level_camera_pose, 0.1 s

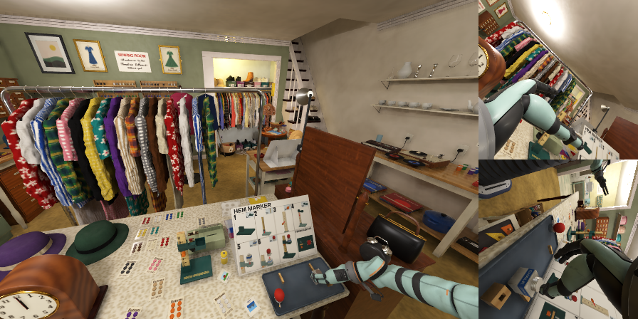R 339 690 398, -18 80 57, -97 -6 -22, 52, tips 13 7 105, 20 72 105, 5 72 106. L -312 512 140, 78 -17 61, 63 30 -72, 81, tips 13 10 103, 18 -89 104, 3 -89 105. Base. Camera 778, 0 41 91, 100 -1 0
R585673350482580557403494478052t500500500i500500500m500500500 L422628285578483561563530428081t500500500i500500500m500500500 B500500500

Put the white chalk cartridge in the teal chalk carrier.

R589676350482577561404499473052
